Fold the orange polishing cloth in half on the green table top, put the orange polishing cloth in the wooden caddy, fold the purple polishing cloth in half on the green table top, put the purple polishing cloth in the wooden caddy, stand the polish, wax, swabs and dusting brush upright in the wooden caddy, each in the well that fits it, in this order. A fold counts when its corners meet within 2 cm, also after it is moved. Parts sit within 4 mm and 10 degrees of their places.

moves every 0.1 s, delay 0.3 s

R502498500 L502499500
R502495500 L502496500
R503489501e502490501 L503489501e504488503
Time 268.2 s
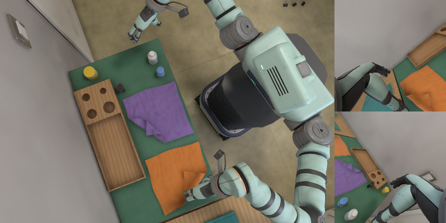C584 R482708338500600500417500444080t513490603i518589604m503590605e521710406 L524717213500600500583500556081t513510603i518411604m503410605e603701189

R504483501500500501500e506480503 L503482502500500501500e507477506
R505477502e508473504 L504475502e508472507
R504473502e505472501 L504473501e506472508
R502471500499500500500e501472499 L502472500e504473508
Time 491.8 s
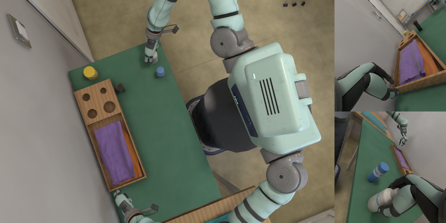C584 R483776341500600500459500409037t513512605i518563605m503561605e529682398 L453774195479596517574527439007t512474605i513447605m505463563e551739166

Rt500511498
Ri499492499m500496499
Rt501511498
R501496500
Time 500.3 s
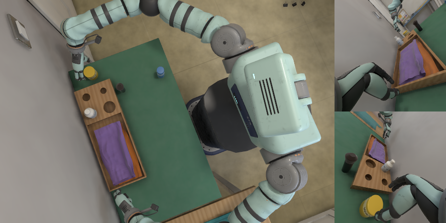C584 R414766323500600500476500403063t513501605i518577605m503577605e486718370 L453774195479596517574527439007t512474605i513447605m505463563e551739166

hold
hold
hold
hold
R501498499
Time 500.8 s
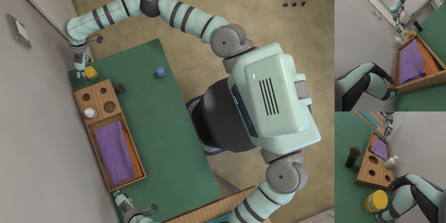C584 R414769324500600500476500403063t513501605i518577605m503577605e487720370 L453774195479596517574527439007t512474605i513447605m505463563e551739166

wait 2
R501509498
R501519497500501500500
R501520498
R501517499
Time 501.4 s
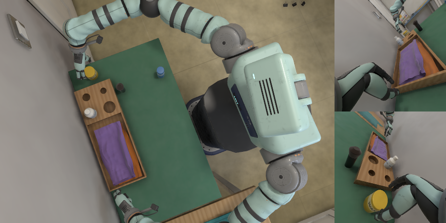C584 R414770324500600500476500403063t513501605i518577605m503577605e486720370 L453774195479596517574527439007t512474605i513447605m505463563e551739166

R501509500
hold
hold
Rt500502500i500497500m500497500
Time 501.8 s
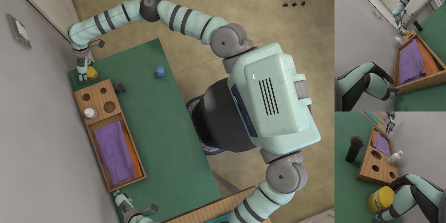C584 R414779323500600500475500403063t513501605i518577605m503577605e486725368 L453774195479596517574527439007t512474605i513447605m505463563e551739166

R502498499t500504500i500495500m500495500
Rt500505500i500495500
Rt500505500i500495500m500495500
Rt500504500i500495500m500495500
Rt500504500i500495500m500495500
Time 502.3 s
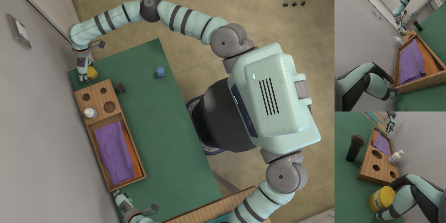C584 R414779323500600500475500403057t513504605i518573605m503574605e486725367 L453774195479596517574527439007t512474605i513447605m505463563e551739166

Rt500504500i500495500m500495500
Rt500504500i500499500m500495500
Rt500499500m500495500
Rt500503500i500498500m500499500
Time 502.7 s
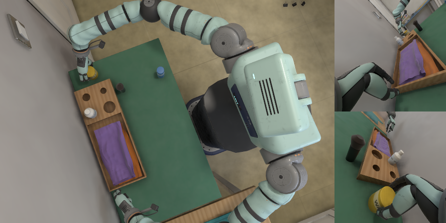C584 R414779323500600500475500403047t513508605i518568605m503568605e486725368 L453774195479596517574527439007t512474605i513447605m505463563e551739166

Rt500510499i500493499m501498499
Rt501517498i500490499m501497499
Rt501518498i500490499m500495499
Rt501518498i499488499m500493499
Ri499488498
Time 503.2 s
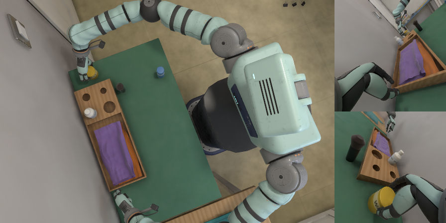C584 R414779323500600500475500403045t513508605i518567605m503566605e486725368 L453774195479596517574527439007t512474605i513447605m505463563e551739166

hold
hold
R501488500e498493499
R502476499e498487501
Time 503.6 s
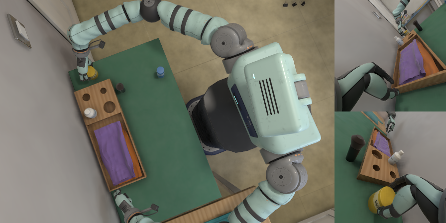C584 R414779323500600500475500403043t513510605i518566605m503565605e486725368 L453774195479596517574527439007t512474605i513447605m505463563e551739166

R506467493e498485503
R510464486e500484504
R517474475e499489503
R522487464499500500500e500494501
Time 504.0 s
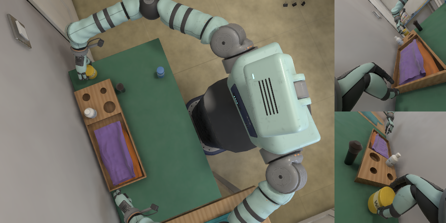C584 R414773323500600500475500403043t513509605i518566605m503565605e486722369 L453774195479596517574527439007t512474605i513447605m505463563e551739166

R525495459e498498498
R525497459e497499495
R525498459e495500492
R525498460
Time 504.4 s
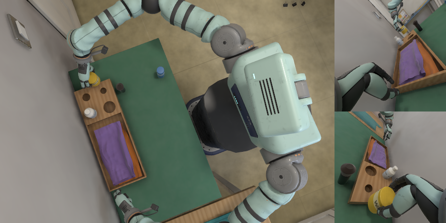C584 R421764310500600500475500403043t513509605i518566605m503565605e487717371 L453774195479596517574527439007t512474605i513447605m505463563e551739166

R523500464499499500500
R519503470
R513508480
R507511489
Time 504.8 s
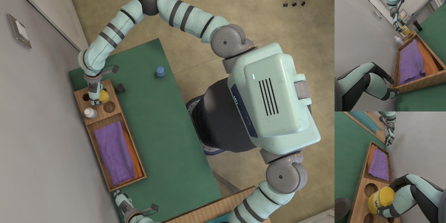C584 R432765293500600500475500403043t513509605i518566605m503565605e486716369 L453774195479596517574527439007t512474605i513447605m505463563e551739166

R503507497
R502501500
hold
hold
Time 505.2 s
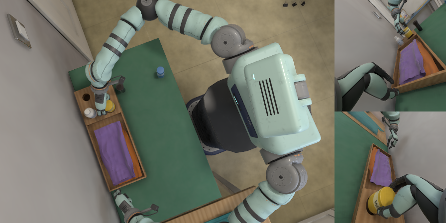C584 R436769285500600499476500403043t513509605i518566605m503565605e484718366 L453774195479596517574527439007t512474605i513447605m505463563e551739166

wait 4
R501498501
hold
R501498500
hold
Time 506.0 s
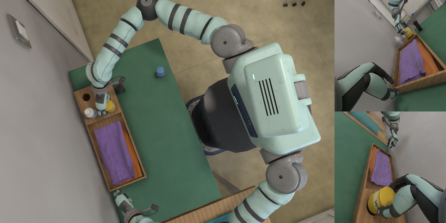C584 R436769285500600499476499403043t513509605i518566605m503565605e484719366 L453774195479596517574527439007t512474605i513447605m505463563e551739166

R500499500
R499500501501500500500
R499502501
R501503500
R502503500
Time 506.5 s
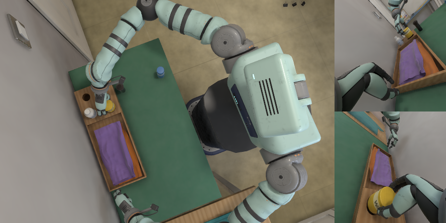C584 R436769285500600499476499403043t513509605i518566605m503565605e484719366 L453774195479596517574527439007t512474605i513447605m505463563e551739166

R501503501t502519497
R501504501
R501504500
R501503500
